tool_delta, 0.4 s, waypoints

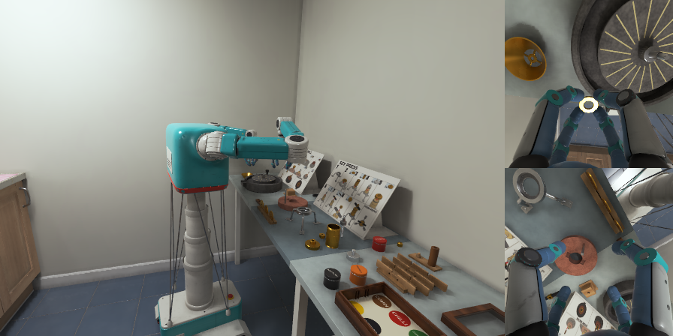R 163 279 1231, 0 100 0, -42 0 91, 79, tips 0 -46 123, 46 0 123, 0 46 123, -46 0 123. L -1 384 1716, 1 100 0, 94 -1 -35, 22, tips 0 17 123, 17 0 123, 0 -18 123, -17 0 123. Base. Camera 532, 1 23 97, 100 -2 0

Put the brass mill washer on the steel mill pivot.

R499496501500500501501t500501500i501500500m500501500r499500500 L468585505500500501498t500499500i499500499m500501499r502500499 B504501491
